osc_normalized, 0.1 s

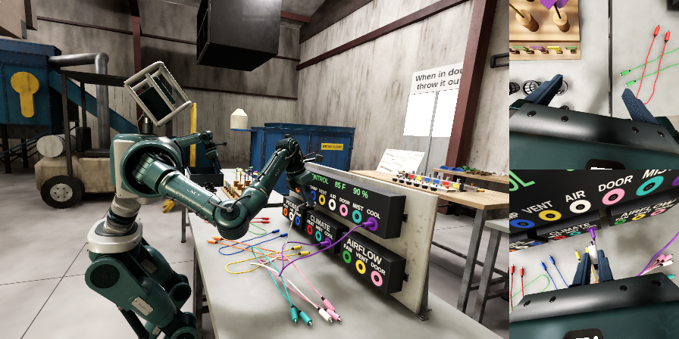R 556 -334 231, 47 -1 -88, -3 -100 -1, 14. L 396 386 223, 36 -9 -93, -25 -97 0, 110. Base. Camera 77 -1038 469, 35 92 -16, 94 -35 5

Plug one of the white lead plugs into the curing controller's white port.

[0.079, 0.008, -0.022, 0.000, 0.001, 0.006, 1.00, 0.000, 0.000, 0.000, 0.000, 0.000, 0.000, -1.00, 0.000, 0.000, 0.000]
